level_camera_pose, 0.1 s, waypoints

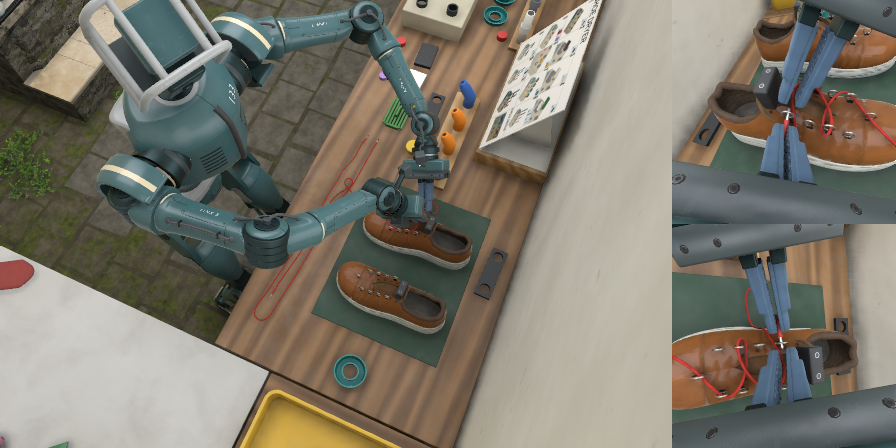R 181 1270 613, 54 83 13, 83 -50 -24, 8. L 204 1288 653, 2 58 -81, -86 42 28, 4. Base. Camera 1392, -2 90 43, 100 2 0
R545817403554583513583450476008 L551822413502558419414542528004 B500500500

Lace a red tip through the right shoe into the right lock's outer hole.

R546819403548586515586457473009 L550821411502558419414542529000
